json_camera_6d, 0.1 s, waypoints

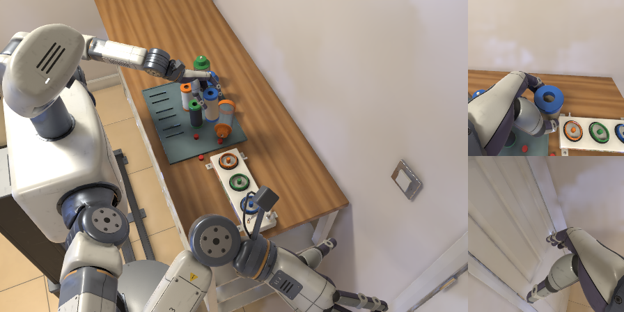R 180 179 616, 81 2 58, 43 66 -62, 96, tips 15 -12 123, 21 106 124, 4 106 125, -13 107 122, -28 104 102. L -77 -187 1378, 41 82 39, -73 55 -41, 44, tips 15 -16 124, 24 -74 125, 6 -75 125, -10 -42 56, -22 -42 51. Base. Camera 1269, 1 -59 -81
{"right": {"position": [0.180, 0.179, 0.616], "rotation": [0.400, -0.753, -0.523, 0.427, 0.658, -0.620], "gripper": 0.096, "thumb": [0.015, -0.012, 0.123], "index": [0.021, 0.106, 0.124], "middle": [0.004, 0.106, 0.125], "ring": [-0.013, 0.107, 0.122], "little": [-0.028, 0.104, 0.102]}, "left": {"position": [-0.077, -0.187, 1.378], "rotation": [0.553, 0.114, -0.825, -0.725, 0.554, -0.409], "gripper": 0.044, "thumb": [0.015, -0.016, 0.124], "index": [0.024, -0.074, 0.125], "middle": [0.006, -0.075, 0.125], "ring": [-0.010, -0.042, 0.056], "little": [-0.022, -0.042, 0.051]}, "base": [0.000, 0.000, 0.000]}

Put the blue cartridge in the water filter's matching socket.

{"right": {"position": [0.180, 0.180, 0.617], "rotation": [0.399, -0.753, -0.523, 0.428, 0.658, -0.620], "gripper": 0.096, "thumb": [0.015, -0.012, 0.123], "index": [0.021, 0.106, 0.124], "middle": [0.004, 0.106, 0.125], "ring": [-0.013, 0.107, 0.122], "little": [-0.028, 0.104, 0.102]}, "left": {"position": [-0.054, -0.138, 1.366], "rotation": [0.543, 0.105, -0.833, -0.731, 0.547, -0.408], "gripper": 0.029, "thumb": [0.016, -0.030, 0.122], "index": [0.023, -0.067, 0.124], "middle": [0.006, -0.067, 0.123], "ring": [-0.010, -0.042, 0.057], "little": [-0.021, -0.041, 0.051]}, "base": [0.000, 0.000, 0.000]}
